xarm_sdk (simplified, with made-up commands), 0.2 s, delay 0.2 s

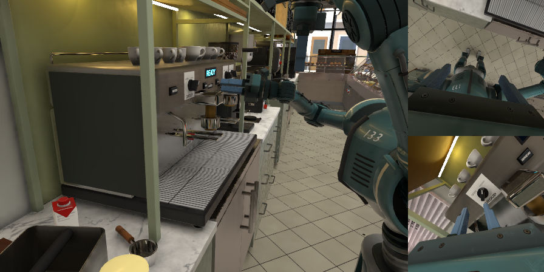R 527 -237 433, 99 10 7, 13 -78 -61, 34. L 289 3 519, 0 0 -100, 0 -100 0, 110. Camera 297 738 550, 28 -91 -29, -95 -30 1
right.set_servo_cartesian([526.8, -237.0, 433.3, -83.1, -52.0, -89.4])
right.set_gripper_position(264)
left.set_servo_cartesian([288.6, 2.6, 519.1, 179.9, -0.1, 0.1])
left.set_gripper_position(850)

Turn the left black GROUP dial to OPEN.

right.set_servo_cartesian([543.2, -240.2, 431.5, -90.1, -45.2, -91.9])
